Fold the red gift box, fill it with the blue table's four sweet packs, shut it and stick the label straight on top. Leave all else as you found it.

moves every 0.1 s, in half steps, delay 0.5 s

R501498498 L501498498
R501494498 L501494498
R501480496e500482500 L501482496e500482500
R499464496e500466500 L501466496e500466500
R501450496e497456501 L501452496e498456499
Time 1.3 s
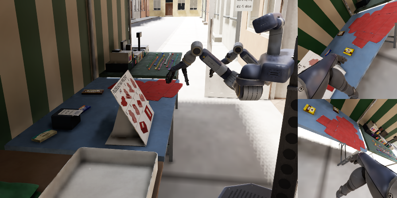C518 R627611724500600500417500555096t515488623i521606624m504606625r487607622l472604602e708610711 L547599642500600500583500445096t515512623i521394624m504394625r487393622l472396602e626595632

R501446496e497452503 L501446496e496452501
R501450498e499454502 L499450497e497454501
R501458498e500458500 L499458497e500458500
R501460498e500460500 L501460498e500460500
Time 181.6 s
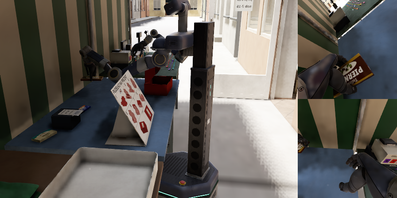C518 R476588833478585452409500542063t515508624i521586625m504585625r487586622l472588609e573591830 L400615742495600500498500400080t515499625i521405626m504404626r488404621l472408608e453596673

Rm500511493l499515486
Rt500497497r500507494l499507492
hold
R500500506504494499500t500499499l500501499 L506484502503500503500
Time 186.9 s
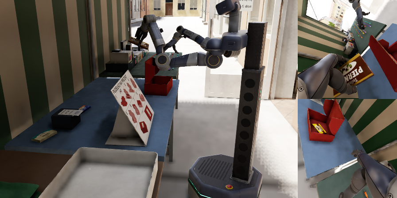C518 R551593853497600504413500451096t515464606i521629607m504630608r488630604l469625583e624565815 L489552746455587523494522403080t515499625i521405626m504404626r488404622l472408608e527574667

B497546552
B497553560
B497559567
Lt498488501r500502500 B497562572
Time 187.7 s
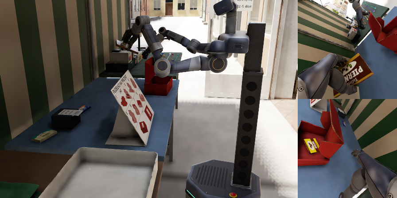C518 R498593792497600503429500430096t515463606i521629607m504630608r488630604l469625583e583565780 L466553673451587510520522405080t516499624i521404626m503404625r488404622l472408608e524574613

B497559568
B498554562
Lm501504500 B498548555
B498539546
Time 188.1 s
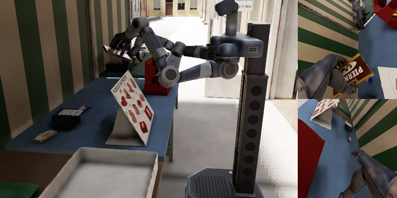C518 R470593737496600503445500417096t515463606i521629607m504630608r488630604l469625583e553565737 L463553613450587500539522411080t515499625i521405626m503404625r488404621l472408608e533574561

B499530535
L503496510497500501500 B500520523
B500510511
B503501503
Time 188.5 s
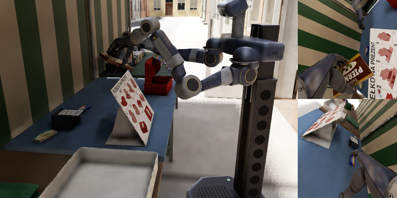C518 R453593674496600502463501407096t515463606i521629607m504630608r488630604l469625583e535565696 L472553552451587490557523421080t515499625i521405626m504404625r488404621l472408608e550574520

B510496500
B519492500
B528489500
B536486501
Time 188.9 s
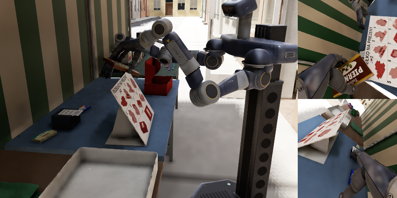C518 R451593656495600502469501405096t515463606i521629607m504630608r488630604l469625583e531565679 L478553535452586487561523424080t515499625i521405626m504404625r488404621l472408608e559574504

B542484501
B546482500
B548481500
B548481500
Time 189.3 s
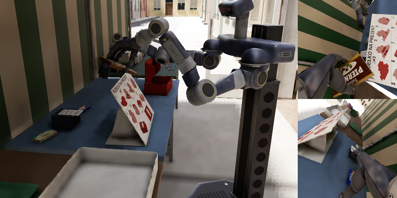C518 R444593658495600502469500405096t515463606i521629607m504630608r488630604l469625583e522565680 L470552537451586486561522424080t515499625i521405626m504404625r488404621l472408608e551574506

B547481501
B544483501
B539485500
B533487500
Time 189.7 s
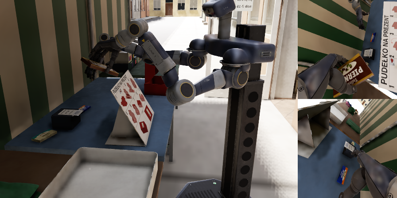C518 R419593662495600502469500405096t515463606i521629607m504630608r488630604l469625583e501565683 L445553541452586486562522424080t515499625i521405626m504404625r488404621l472408608e530574509

B525490500
B516494500
Lt500487500
hold
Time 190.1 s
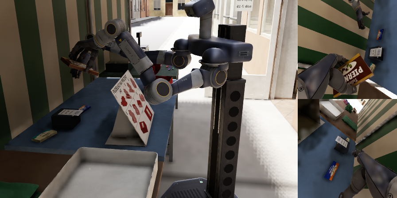C518 R400593664495600502469500405096t515463606i521629607m504630608r488630604l469625583e481565686 L427553543452587486562522424080t515499625i521405626m504404625r488404621l472408608e510574512

hold
hold
hold
hold
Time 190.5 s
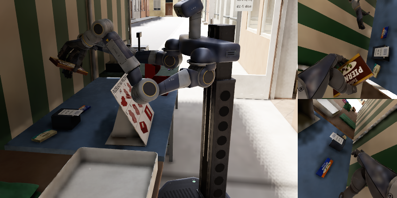C518 R392593665496600502469500405096t515463606i521629607m504630608r488630604l469625583e473565688 L419553544452587486562522424080t515499625i521405626m504404625r488404621l472408608e502574513

hold
hold
hold
hold
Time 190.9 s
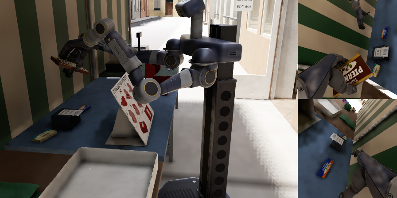C518 R393593665495600502469500405096t515463606i521629607m504630608r488630604l469625583e473565687 L420553544452586486562522425080t515499624i521405626m504404625r488404621l472408608e502574513

R508522490
R513546481
R516566474
R518576468
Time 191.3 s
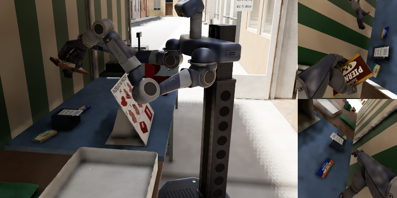C518 R393593665495600502469500405096t515463606i521629607m504630608r488630604l469625583e473565687 L420553544452586486562522424080t515499624i521405626m504404625r488404621l472408608e502574513

R520582467
R521582465
R519578469e516552502
R516572472e513540500
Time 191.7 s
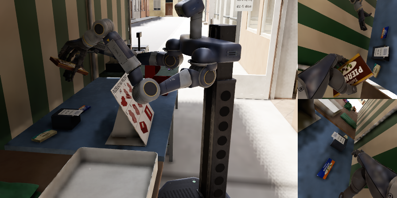C518 R395602662495600502469500405096t515463606i521629607m504630608r488630604l469625583e474574690 L420553544452586486562522425080t515499624i521405626m504404625r488404621l472408608e502574513

R515558476
R511544481
R508522490
hold
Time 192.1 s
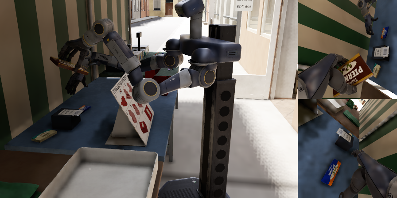C518 R398620654495600502469500405096t515463606i521629607m504630608r488630604l469625583e479589692 L420553544452586486562522424080t515499624i521405626m504404625r488404621l472408608e502574513

hold
R502498501
R503502499t500504504i500496504m500496504r500496504l501496505
R506520494500498500500t500505505
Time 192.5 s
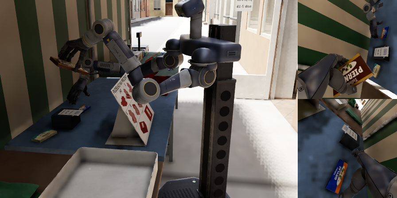C518 R400631650495600502469500405096t515463606i521629607m504630608r488630604l469625583e481595692 L420553544452586486562522425080t515499624i521405626m504404625r488404621l472408608e502574513

R510538491i500496504m500495504r500496504l501496505
R509542493500498500500t500503503i500496503m500496503r500496503
R506536496t500502501i500499501m500499501
R503530499t500508504i500495502m500497501
R503520499t500501501i500499500m500499500
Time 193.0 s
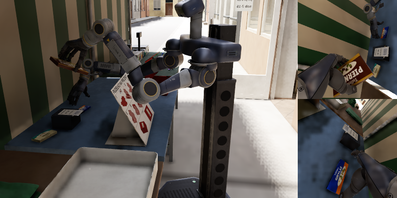C518 R401634650495600502470500405096t515467610i521626610m504626612r488627608l470622588e481596691 L420553544452586486562522425080t515499624i521405626m504404625r488404621l472408608e502574513

R503510499t500505503i500497502m500497501
Rt501511505i500494503m500496501
Rt500498499i500503499m500501500
Rt500493497i500504499
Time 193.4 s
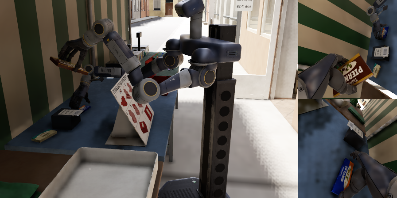C518 R401642649495600502471500404096t515473614i521621613m504623614r488624610l471620589e483600690 L420553544452586486562522425080t515499624i521405626m504404625r488404621l472408608e502574513

Rt500491495
Rt500497498
R502498501
hold
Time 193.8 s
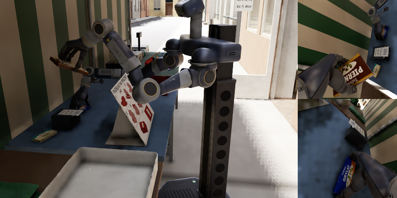C518 R401643649495600502471500404096t515478617i521619615m504620615r488624610l471620589e483601690 L420553544452586486562522425080t515499624i521405626m504404625r488404621l472408608e502574513

R502496501
hold
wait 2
Rt500505503i500493505m500496504r500496503l501495505
hold
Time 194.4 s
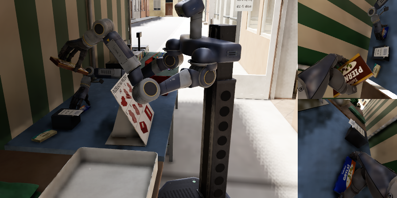C518 R401642649495600502471500404096t515471613i521623613m504623614r488624610l471620589e483600690 L420553544452586486562522425080t515499624i521405626m504404625r488404621l472408608e502574513

Ri500493505m500495504r500496503l501495505
Ri500493504m500494504r500496503l500495504
Rt500501501i500492504m500494504r500496503l500495504
Rt500502501i500498501m500494503r500496503l500495504
Rt500503502m500494503r499496503l500495504
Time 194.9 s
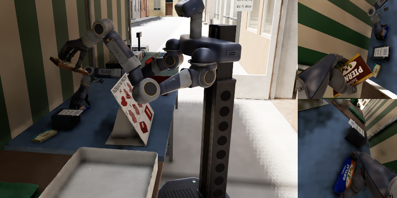C518 R401642649495600502471500404096t515473614i521620616m504621616r488621612l471617592e483600690 L420553544452586486562522425080t515499624i521405626m504404625r488404621l472408608e502574513

R502500501t500502501m500494503r499496503
Rt500498499m500494503r500495503l500493504
Rm500493503r500495503
Rm500492502r500494503
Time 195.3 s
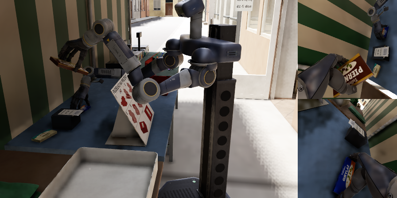C518 R401642649495600501471500404096t515476616i521611621m504614621r488616616l472611598e483600690 L420553544452586486562522425080t515499624i521405626m504404625r488404621l472408608e502574513

Rm500492502r500494502l500501500
Rm500492501r500499500
hold
Rt500501500l500498501
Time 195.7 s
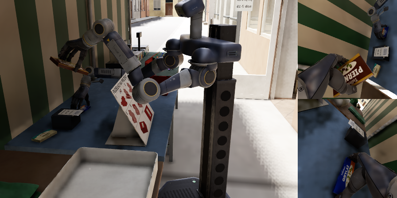C518 R401642649495600501471499404096t515477617i521613620m504612623r487611619l472603603e483600690 L420553544452586486562522425080t515499624i521405626m504404625r488404621l472408608e502574513

Rm500496501l500497502
Rl500499501
Rt499503501i500497501m500499500l500502499
Rt499507503i500495502m500498500
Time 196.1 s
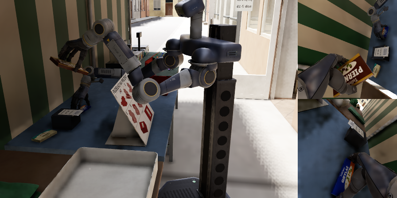C518 R401642649495600501471499404096t515475616i521613620m504608624r487608621l472603603e483600690 L420553544452586486562522425080t515499624i521405626m504404625r488404621l472408608e502574513

Rt500510505i500493503m500496501r500498500
Rt500508504i500495502
Rt500506502m500494501
Rt499506501m500494501
Rt499505501
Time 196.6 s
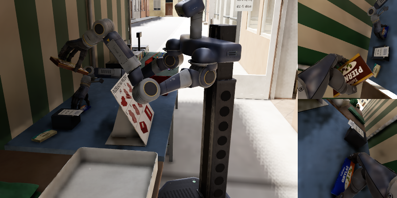C518 R401642649495600501471499404096t515477616i521611621m504609624r487609621l472602603e483600690 L420553544452586486562522425080t515499624i521405626m504404625r488404621l472408608e502574513

hold
R503496499
R503484499
R503466499t497504501
